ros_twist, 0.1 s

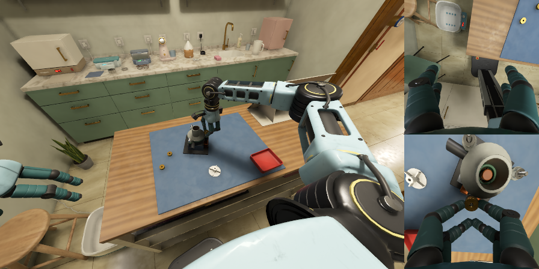R 521 -297 115, 0 0 -100, 100 -5 0, 18, tips 19 -17 130, 19 17 131, -19 7 127, -19 -5 127. L 352 213 296, 0 0 -100, 0 -100 0, 112, tips 19 66 131, 19 -66 131, -19 -66 131, -19 66 131. Base. Head -28 47. Camera 125 -38 584, 60 -33 -73, -47 -88 0

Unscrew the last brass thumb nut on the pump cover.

right_twist: {linear: {x: 0.000, y: 0.000, z: 0.000}, angular: {x: -0.02, y: -0.06, z: 0.31}}
right_gripper: {position: 0.003}
right_thumb: {thumb_x: 0.000, thumb_y: 0.000, thumb_z: 0.000}
right_index: {index_x: 0.000, index_y: 0.000, index_z: 0.000}
right_middle: {middle_x: 0.000, middle_y: 0.000, middle_z: 0.000}
right_ring: {ring_x: 0.000, ring_y: 0.000, ring_z: 0.000}
left_twist: {linear: {x: 0.000, y: 0.000, z: 0.000}, angular: {x: 0.00, y: 0.00, z: 0.00}}
left_gripper: {position: 0.112}
left_thumb: {thumb_x: 0.000, thumb_y: 0.000, thumb_z: 0.000}
left_index: {index_x: 0.000, index_y: 0.000, index_z: 0.000}
left_middle: {middle_x: 0.000, middle_y: 0.000, middle_z: 0.000}
left_ring: {ring_x: 0.000, ring_y: 0.000, ring_z: 0.000}
cmd_vel: {linear: {x: 0.000, y: 0.000}, angular: {z: 0.00}}
head: {pan: 0.00, tilt: 0.00}
